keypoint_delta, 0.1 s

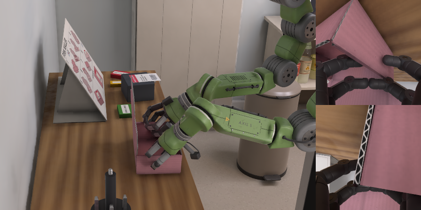R -13 817 1468, -80 60 -3, 17 18 -97, 5, tips 19 -12 133, 18 9 127, -18 7 127, -18 -4 128. L 16 813 1287, -50 78 39, -48 13 -87, 25, tips 19 28 130, 18 -13 125, -18 -6 123, -18 8 123. Base. Camera 866, 1 45 90, 100 -3 0

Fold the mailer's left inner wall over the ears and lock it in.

R499504499503502495501500505t499520485i499483487m500481488r500516488 L510501519482486483450494444t500483492i500513495m500506497r500494500 B500500500
